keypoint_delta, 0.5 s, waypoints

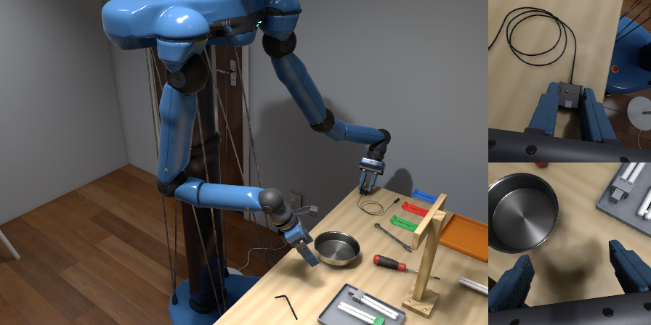R 197 876 1011, 57 82 0, 4 -3 -100, 94. L 490 948 1476, -34 77 -55, -86 -1 52, 29. Base. Camera 972, 0 49 87, 100 1 0

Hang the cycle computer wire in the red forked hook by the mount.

R500500500 L508441425561523499511517526 B500501500
